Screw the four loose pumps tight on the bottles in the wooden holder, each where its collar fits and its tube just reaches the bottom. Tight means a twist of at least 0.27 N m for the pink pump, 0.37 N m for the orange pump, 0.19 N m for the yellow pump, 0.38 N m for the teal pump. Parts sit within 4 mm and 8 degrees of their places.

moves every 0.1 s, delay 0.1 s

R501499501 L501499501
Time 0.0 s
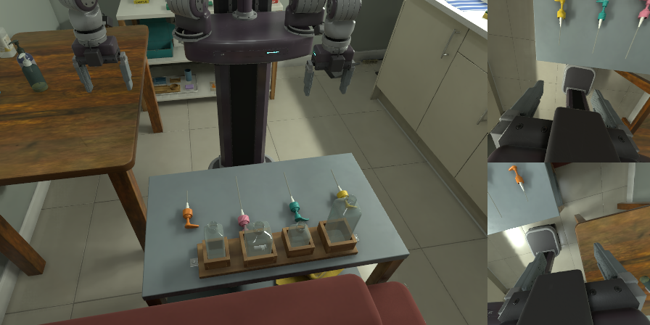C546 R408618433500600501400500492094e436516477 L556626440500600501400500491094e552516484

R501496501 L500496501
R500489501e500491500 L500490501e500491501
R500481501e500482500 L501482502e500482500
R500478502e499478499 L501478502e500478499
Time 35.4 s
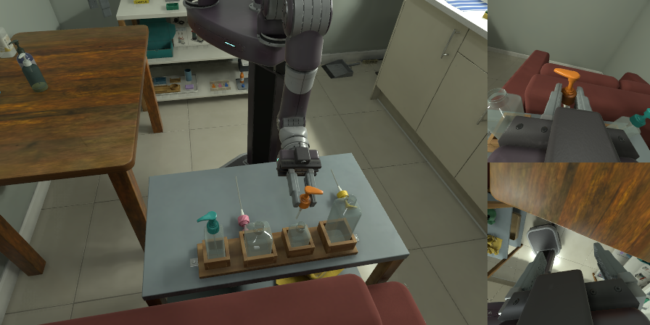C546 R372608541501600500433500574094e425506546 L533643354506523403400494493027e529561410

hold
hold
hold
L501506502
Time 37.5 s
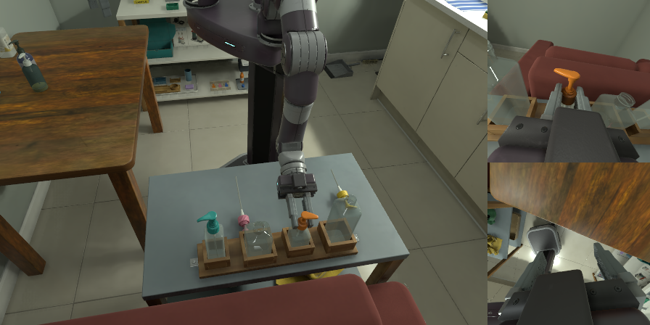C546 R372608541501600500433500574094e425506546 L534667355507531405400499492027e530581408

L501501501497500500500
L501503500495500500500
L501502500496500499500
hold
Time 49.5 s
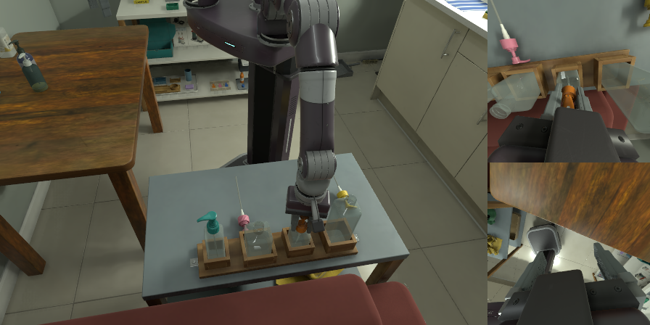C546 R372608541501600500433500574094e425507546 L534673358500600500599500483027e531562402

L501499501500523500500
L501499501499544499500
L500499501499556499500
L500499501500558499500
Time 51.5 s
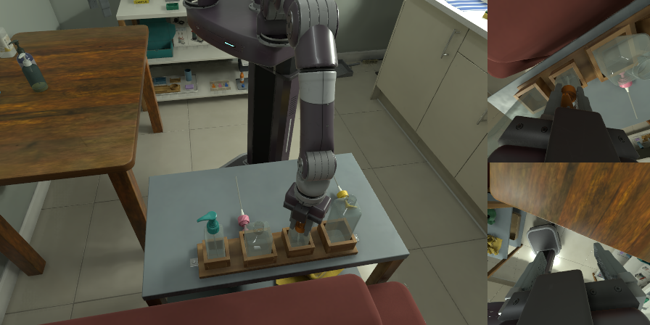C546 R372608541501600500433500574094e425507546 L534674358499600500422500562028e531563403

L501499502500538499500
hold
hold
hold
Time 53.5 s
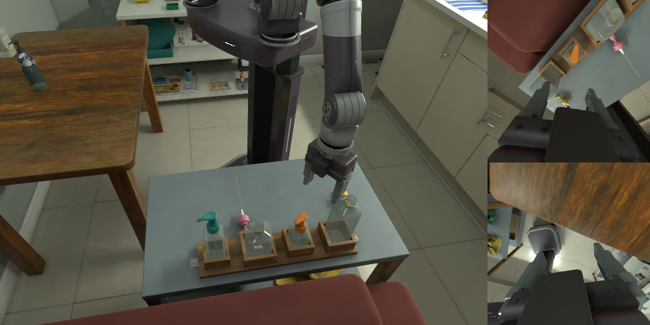C546 R372608542501600500433500574094e425507546 L545644369500600499429501570070e536537412

L534499531504475500500
L534514531505475499497
L533531531506474499500
L533546532506474498496
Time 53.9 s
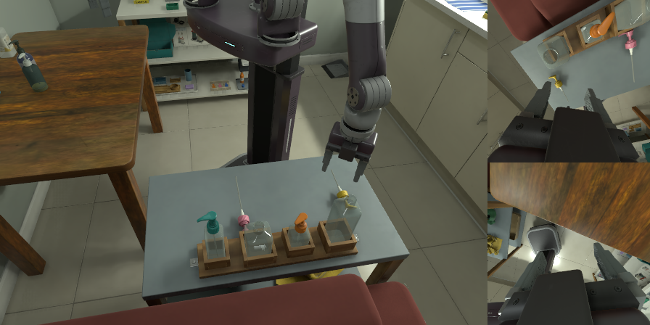C546 R372608542501600500433500574094e425507546 L559646381500600505408498540067e544532418

L531554531506474498500
L529557529506475498497
L525557525505477498500
L520553520504481498500
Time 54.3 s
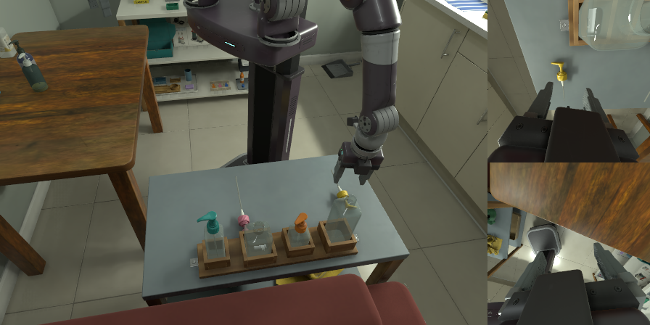C546 R372608542501600500433500574094e425507546 L571668393498599514400498504060e556547414

L513540514503487499500
L507524508501492499500
L504511504500496499500
L501505503500498499500
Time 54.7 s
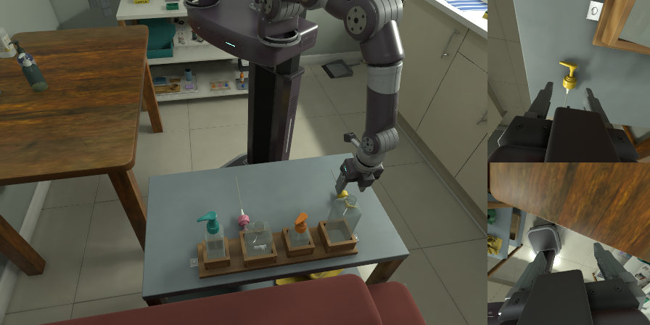C546 R373608541501600500433500574094e425507546 L576683397497599517401499487060e563563413

hold
L500500501
hold
hold
L498506502
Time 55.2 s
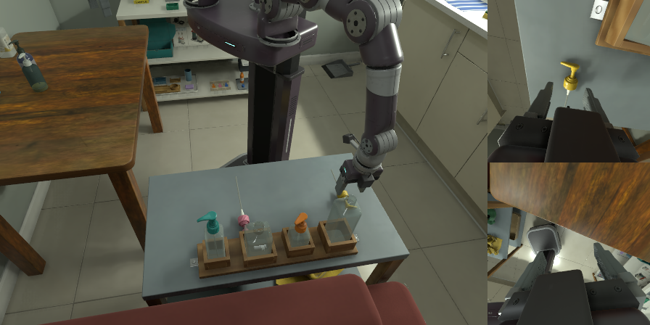C546 R372608542501600500433500574094e425507546 L577684398497599517401500486060e563564413

L496513503
L496521504
L497525504
L498524505
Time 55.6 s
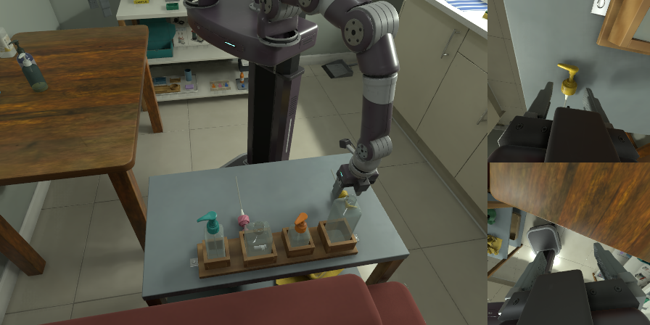C546 R372608542501600500433500574094e425507546 L575690399497598517401500486060e563569412

L498517504500500500460
L499508503500500500460
L500502501500500500461
hold
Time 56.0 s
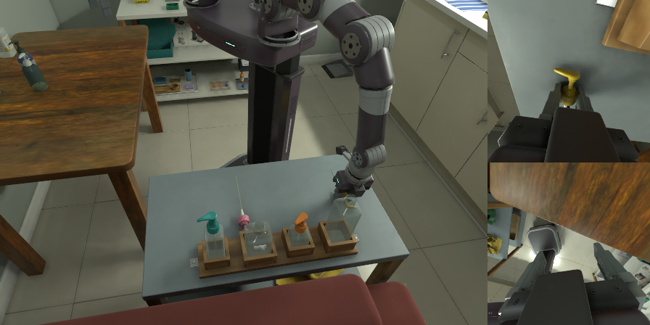C546 R372608542501600500433500574094e425507546 L575696400497598517401500486031e563576412

hold
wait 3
L500497501498500501500
L499493501497500502500
L494484499494501501500
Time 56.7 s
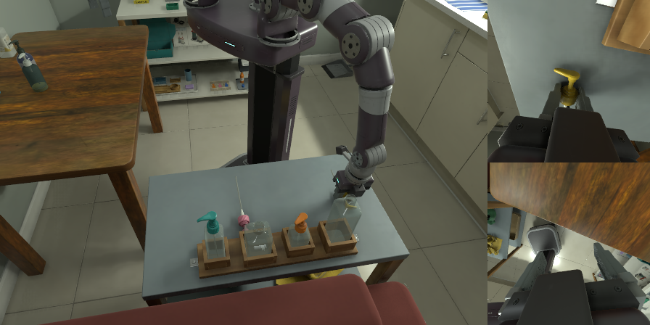C546 R372608542501600500433500574094e425507546 L575696400497599517401499486031e564575412

L488476498491503500500
L481467497487506497500
L474460495484508493500
L466455488480511490500
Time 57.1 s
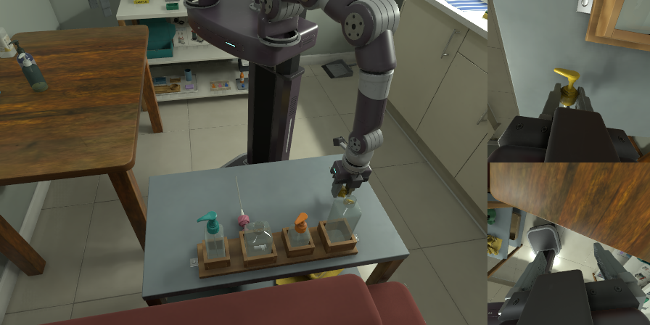C546 R373608541501600501433500574094e425507546 L570687398498600504400498490031e562563414

L460453480477513490500
L456452470475515491500
L455452462474516492500
L456451456473516493500
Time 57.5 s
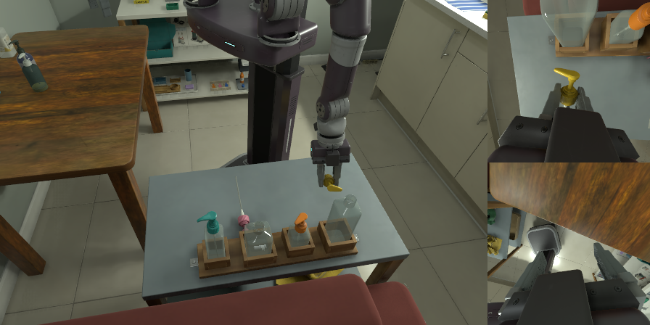C546 R372608542501600500433500574094e425507546 L555669391510595472401512506031e546545416

L456451453472515495500
L456452453472513498500
L455453454471511501500
L455457455471506506500
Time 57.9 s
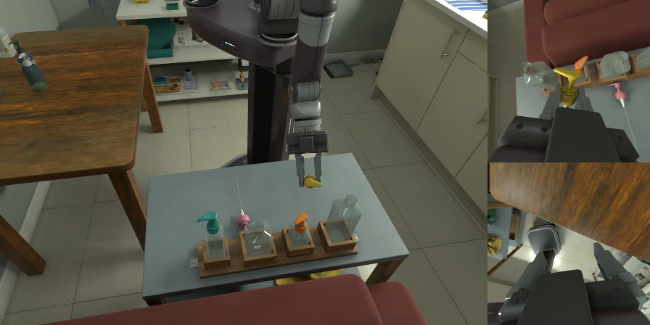C546 R372608542501600500433500574094e425507546 L537649373508577436405526519031e531536419

L456464458471503512500
L459473465472501516500
L461480473474501519500
L468488484478502518500
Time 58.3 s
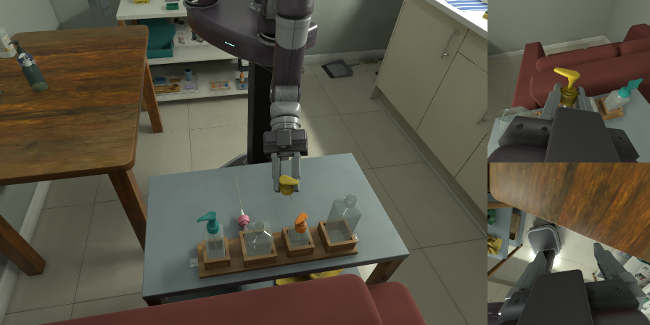C546 R372608542501600500433500574094e425507546 L519634355496546411403519514031e522540418

L474494492483503515500
L482498497488502510500
L489499499492501506500
L495499500496501503500
